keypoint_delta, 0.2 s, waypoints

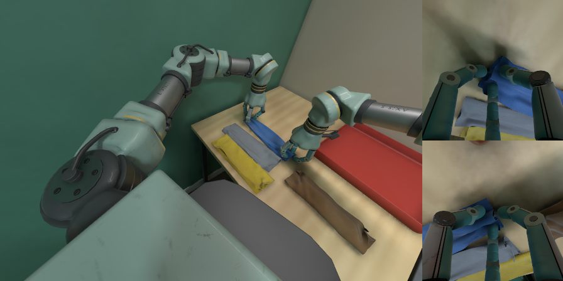R 316 464 307, 0 100 0, -48 0 -88, 25, tips 0 -21 146, 15 9 146, -19 11 146. L 190 464 528, 0 100 0, 100 0 3, 24, tips 0 21 146, 16 -9 147, -18 -10 147. Base. Camera 481, 0 77 64, 100 0 0

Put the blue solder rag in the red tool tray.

R499500502496501492504501506t500504500i496498500m504497500 L501501499492499499509499499t500496500i496502500m505503500 B500500500
